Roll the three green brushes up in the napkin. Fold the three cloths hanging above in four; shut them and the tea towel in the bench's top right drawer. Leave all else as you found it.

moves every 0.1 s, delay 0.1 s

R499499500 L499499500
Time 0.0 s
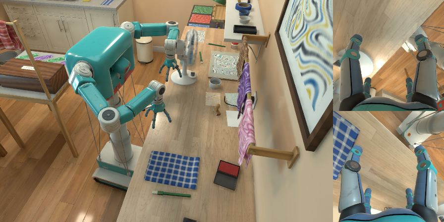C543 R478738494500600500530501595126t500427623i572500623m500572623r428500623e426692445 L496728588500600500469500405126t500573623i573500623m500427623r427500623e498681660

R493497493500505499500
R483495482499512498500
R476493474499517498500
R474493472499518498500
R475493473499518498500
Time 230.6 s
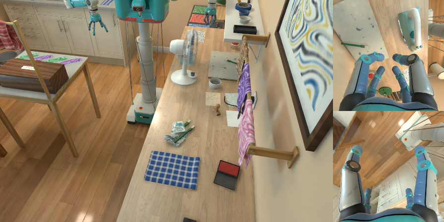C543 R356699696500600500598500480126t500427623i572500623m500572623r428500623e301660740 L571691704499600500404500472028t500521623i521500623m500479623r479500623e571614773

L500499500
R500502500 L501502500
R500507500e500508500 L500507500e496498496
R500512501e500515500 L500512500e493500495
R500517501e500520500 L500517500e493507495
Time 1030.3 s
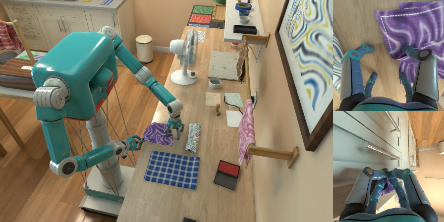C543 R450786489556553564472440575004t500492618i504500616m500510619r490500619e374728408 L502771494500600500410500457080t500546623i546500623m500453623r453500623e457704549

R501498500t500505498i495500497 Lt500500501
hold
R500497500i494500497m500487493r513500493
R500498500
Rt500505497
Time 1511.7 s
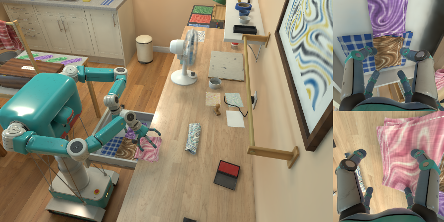C543 R468761469554583487458539582117t500436623i565500623m500567623r436500623e385728430 L422776508523596486583488555070t500542623i542500624m500458623r458500624e412731588

R495489497 L504497495499500496500
R493489495 L506497493499500496500
R489492494500499499500t500502501i497500501m500497501r503500501 L507497492499500495500
R484495493501498497500t500507502i489500502m500490502r511500502 L509497492499500493500
R480498491501498496500t500504500i494500500m500495500r505500500e493506471 L510496491498500492500
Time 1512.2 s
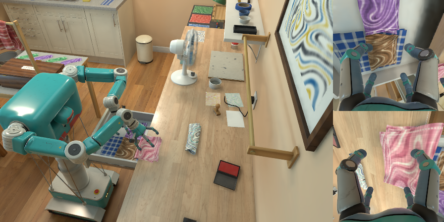C543 R465757467555583488458540582113t500437623i563500623m500563623r437500623e385727426 L426775505531594485581482555088t500551623i550500623m500450623r450500623e412730586

R477499490501499496500m500497499r503500499 L511496489498500491500
R475501491500499496500t500501499i498500499m500498499r502500499 L511496488498500491500
R475501491500498496500t500502500i497500500m500496500r503500500 L511496488498500492500
R476501490501498496500t500509500i495500500m500495500r505500500 L511496489498500492500
R478502491501498496500t500504500i495500500m500495500r505500500 L511496489499500491500
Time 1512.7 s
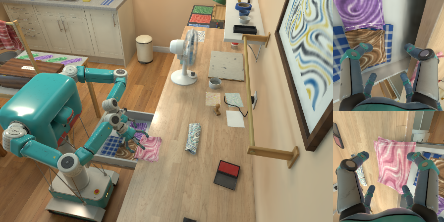C543 R452758462562578491459542581100t500442623i556500623m500556623r444500623e380732411 L432774499544588482578472556088t500551623i550500623m500450623r450500623e413730582

R481504493500499496500t500503500i495500500m500496500r504500500 L510496490499500492500
R485506494500499497500t500501500m500496500r503500500 L509497491498500493500
R489509496500499498500t500502500i497500500r503500500 L508497492498500494500
R491510496500499498500t500503500 L508497492499500494500
R492511497t500504500i498500500m500498500r502500500 L508497493499500494500
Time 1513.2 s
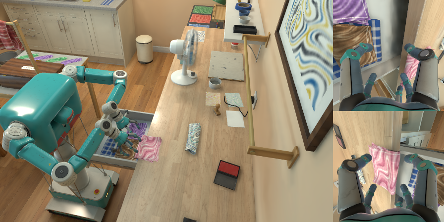C543 R445762459566574493459544580089t500448623i550500623m500550623r450500623e375736402 L438773494556581480574463557088t500551623i550500623m500450623r450500623e413730577

R492511497501500498500t500502500i496500500m500496500r504500500 L507497493499500494500
R492511498501500498500t500506500i489500500m500489500r511500500 L507497492499500495500
R492510497500499498500t500500499i498500500m500498500r502500500 L507497492499500495500
R493510497500499498500t500506499i492500499m500492499r508500499 L508497493499500494500
R493511497500499498500t500501500i504500500m500503500r496500500 L507497493499500494500
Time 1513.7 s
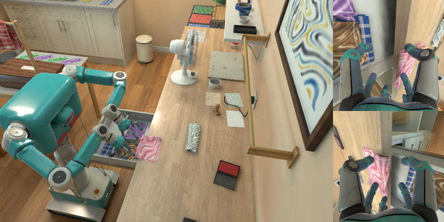C543 R441768457569572494460545580078t500453623i543500623m500544623r457500623e371741398 L443772490563574479570457557088t500551623i550500623m500450623r450500623e413730574

R493509497 L505497494499500496500
R496503499500500499500t500498500r495500500 L502498497499500498500
Rt500499500
hold
hold
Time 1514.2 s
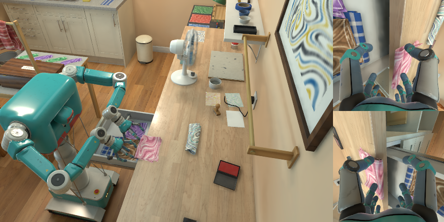C543 R439771456571571494461546580079t500453623i547500623m500546623r453500623e369744396 L445771488567571478567454558088t500551623i550500623m500450623r450500623e413730572

R504499498 L504499499
R510499497 L510500498t500499500
R512499497 L512500497
R512500497 L512500497m500501500r501500500
R511500497 L511500498i499500500
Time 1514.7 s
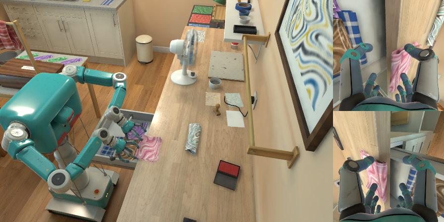C543 R443771455570571494461546580079t500453623i547500623m500546623r453500623e369743397 L449772487567571478567454558087t500550623i550500623m500450623r450500623e413730571

R511500497 L511500497i500500499r500500499
R510499497 L510499498t500496500i494500500m500507500r506500500
R509499497t500501500i499500500r501500500 L509499498t500497500i497500500m500503500r502500500
R509498498 L508499498t500497500i495500500m500505500r505500500
R509498499m500499500 L508499498t500493499i489500499m500511499r512500499
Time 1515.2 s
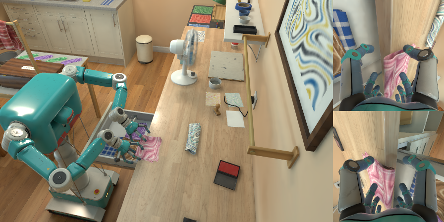C543 R449772453570571494461546580079t500454623i546500623m500546623r453500623e370743398 L455773485567571478567454558080t500547623i547500623m500454623r453500623e413730570

R509499499 L508499499t500500499i498500500m500502500r503500500
R508499499 L507499499t500501500i502500500m500497500r497500500
R504499499 L504499499
Li503500500
hold
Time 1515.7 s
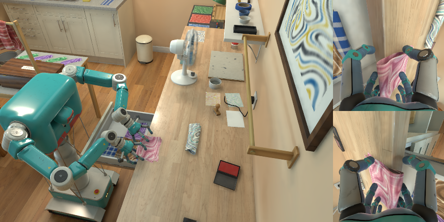C543 R453772453570571494460546580078t500454623i546500623m500545623r454500623e372742399 L459773485567571478568454558078t500546623i544500623m500455623r455500623e413730568

Rt500503500i497500500m500498500r503500500 Lt500497500i498500500m500502500r502500500
Rt500504500i494500500m500494500r506500500 Lt500496500i493500500m500507500r507500500
Rt500502500i498500500m500498500r503500500 Lt500497500i498500500m500502500r502500500
Rt500505499i493500499m500493499r507500499 Lt500495499i493500499m500507499r507500499
Rt500501500i499500500m500499500r501500500 Lt500497500i499500500m500501500r501500500
R498498500t500504500i493500499m500493499r506500500 L498499501t500496500i494500500m500506500r506500500
Ri498500500m500498500r502500500 Li499500501m500502501r502500501
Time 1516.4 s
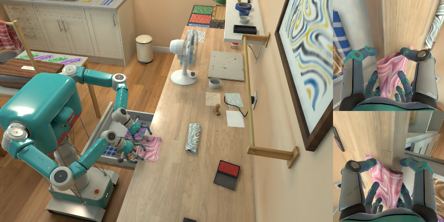C543 R453772453571571494461546580067t500459623i540500623m500540623r460500623e372742399 L459773485567571478567454558066t500540623i539500623m500460623r460500623e413730568

Rt500504499i494500499m500494499r506500499 L498498500t500496500i494500500m500506500r506500500
R498498501t500502500i498500500m500498500r503500500 L498498500i498500500m500502500r502500500
Rt500502500i497500500m500496500r503500500 Lt500497500i495500499m500505499r505500499
Rt500507499i490500498m500490498r510500498 L498499501t500492498i488500497m500512497r512500497
R498499500t500501500i498500500m500498500r502500500 Lt500499500i501500500m500499500r499500500
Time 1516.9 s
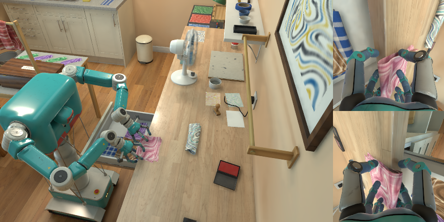C543 R453772453571571494461546580057t500464622i535500622m500534623r466500622e371742399 L458773485567571478567454558055t500535623i533500623m500466623r466500623e413730568

Rt500506499i491500498m500491498r509500498 Lm500496501r496500501
Rt500498501i505500501m500506501r495500501
Rt500501501i503500501m500503501r497500501 Li501500501m500499501r499500501
Ri504500502r496500502 L498498500t500496500i493500499m500507499r507500499
Ri501500501m500501501 Lt500498500i498500500m500502500r502500500
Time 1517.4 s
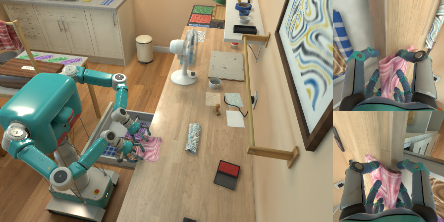C543 R452772453571571494461546580052t500467623i532500622m500532622r468500622e371742399 L458773485567571478567454558055t500534623i534500623m500466623r466500623e413730569

Lt500495499i493500498m500507498r507500498
Rt500503500i497500500m500498500r503500500 Lt500498500i499500500m500501500r501500500
R498498501t500504500i494500499m500494499r506500499 Lt500497499i496500499m500505499r504500499
Rt500502500i498500500m500498500r502500500 L498499500t500492498i489500497m500511497r511500497
Rt500505499i493500498m500493498r508500498 Lt500488496i482500494m500518494r518500494
Rt500499500i501500500m500501500r499500500 Lt500491498i487500496m500513496r513500496
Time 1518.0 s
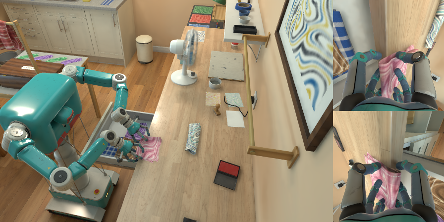C543 R452772453571571494461546580045t500471623i529500623m500529623r471500623e371742399 L458773485567571478567454558039t500527622i526500621m500475621r474500621e413730569

Rt500501501i499500501m500499501r501500501 Li494500499m500506499r506500499
Rt500503500i497500500m500497500r504500500 Lt500499501i500500502m500500502r500500502
Rt500501500i499500500m500499500r501500500 L498498501t500501502i503500503m500497503r497500503
R498499500 Lt500502502i505500503m500496503r496500503
Rr498500500 Li503500502
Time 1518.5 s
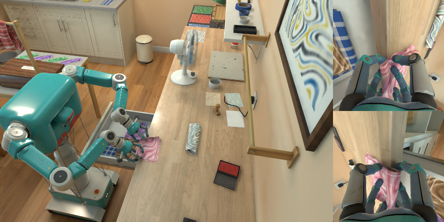C543 R452772453571571494461546580039t500474623i526500623m500526623r475500623e371742399 L457773485567571478568454558021t500519621i515500620m500485620r485500620e413730569

hold
Rt500503500i498500500m500498500r502500500 Li501500501m500498501r498500501
Rt500505498i493500498m500494498r507500498 L499499500t500501501i502500501m500497501r497500501
Rt500510496i486500495m500486495r515500495 Lt500503501i505500501m500495501r495500501
Rt500513495i481500492m500481492r520500492 Lt500503501i506500501m500494501r495500501
Rm500485494r515500493 Lt500503501r496500501
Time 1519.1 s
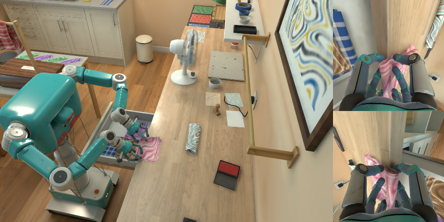C543 R452772453571571494461546580024t500480620i518500620m500518620r483500620e371742399 L457773485567571478567454558030t500523623i521500622m500479623r479500622e413731569

Rt500503500i495500499m500495499r505500499
Rt500499502i500500502m500501502r499500502 Lt500501500
Ri502500502m500502502r498500502 Lt500497499i496500499m500504499r504500499
R499499500t500497502i505500503m500505503r495500503 L499499500t500493498i491500497m500509497r509500497
Rt500495502i508500504m500507503r492500503 L498499500t500499500i499500500m500501500r501500500
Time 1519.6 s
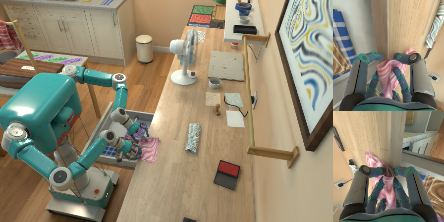C543 R451772453571571494461546580016t500484620i512500618m500513619r488500619e371742399 L457773485567571478567454558032t500523623i523500623m500477623r478500623e413731569

Rt500495502i508500504m500507503r492500503 Lt500496499i494500498m500506498r506500498
Ri506500503 L498498501t500492496i489500495m500512495r512500495
L499498501t500489495i485500493m500515493r516500493
Rt500502499i497500499m500498499r503500499 Lt500490496i487500494m500513494r513500494
R498498501t500507497i489500495m500490496r511500496 L499499500i492500497r510500495
